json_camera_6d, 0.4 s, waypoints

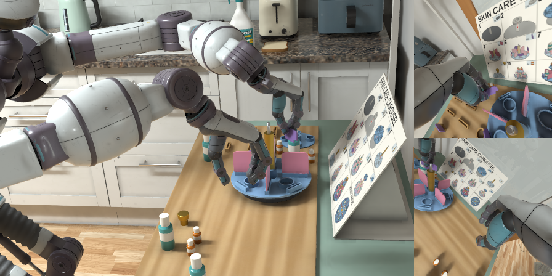R 69 80 1248, 7 90 42, 99 -13 10, 38, tips 21 29 153, 34 87 155, 9 87 155. L 230 -32 1619, 12 89 43, -84 32 -43, 0, tips 21 -46 153, 34 -65 155, 9 -67 154. Base. Camera 821, -8 -90 -42
{"right": {"position": [0.069, 0.080, 1.248], "rotation": [-0.144, -0.411, 0.900, 0.987, -0.126, 0.100], "gripper": 0.038, "thumb": [0.021, 0.029, 0.153], "index": [0.034, 0.087, 0.155], "middle": [0.009, 0.087, 0.155]}, "left": {"position": [0.230, -0.032, 1.619], "rotation": [0.527, 0.309, -0.792, -0.841, 0.324, -0.433], "gripper": 0.000, "thumb": [0.021, -0.046, 0.153], "index": [0.034, -0.065, 0.155], "middle": [0.009, -0.067, 0.154]}, "base": [0.000, 0.000, 0.000]}

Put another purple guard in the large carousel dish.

{"right": {"position": [0.068, 0.080, 1.248], "rotation": [-0.144, -0.411, 0.900, 0.987, -0.127, 0.100], "gripper": 0.038, "thumb": [0.022, 0.029, 0.153], "index": [0.034, 0.086, 0.155], "middle": [0.009, 0.087, 0.155]}, "left": {"position": [0.246, 0.011, 1.605], "rotation": [0.586, 0.285, -0.759, -0.800, 0.354, -0.485], "gripper": 0.000, "thumb": [0.022, -0.057, 0.150], "index": [0.033, -0.059, 0.153], "middle": [0.009, -0.062, 0.152]}, "base": [0.000, 0.000, 0.000]}
